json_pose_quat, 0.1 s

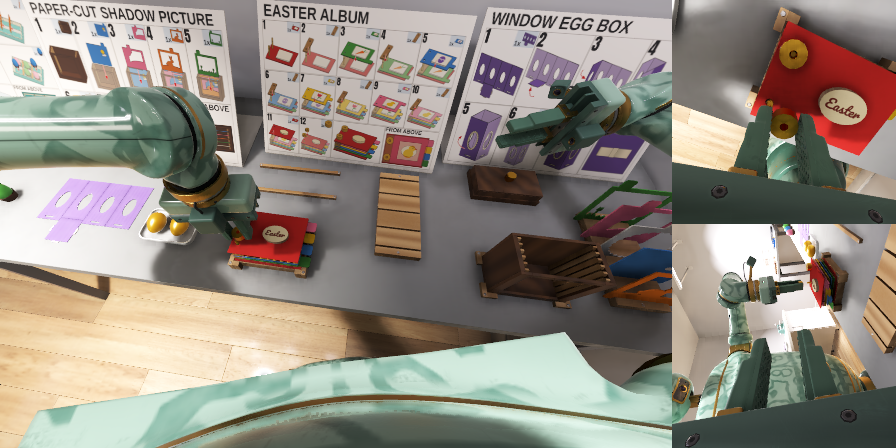R 452 -327 200, -4 99 -12, 14 -12 -98, 24. L 386 129 102, 1 -1 -100, -10 -100 1, 21. Base. Head -7 60. Camera 164 -8 480, 49 -6 -87, -13 -99 0
{"right": {"position": [0.452, -0.327, 0.200], "rotation": [0.661, -0.747, -0.066, -0.030], "gripper": 0.024}, "left": {"position": [0.386, 0.129, 0.102], "rotation": [0.003, 0.999, -0.048, 0.004], "gripper": 0.021}, "base": [0.000, 0.000, 0.000], "head": [-0.129, 1.049]}

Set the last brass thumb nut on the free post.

{"right": {"position": [0.452, -0.327, 0.199], "rotation": [0.661, -0.747, -0.067, -0.031]}, "left": {"position": [0.395, 0.151, 0.101], "rotation": [0.000, 0.998, 0.070, 0.004], "gripper": 0.000}, "head": [-0.130, 1.047]}
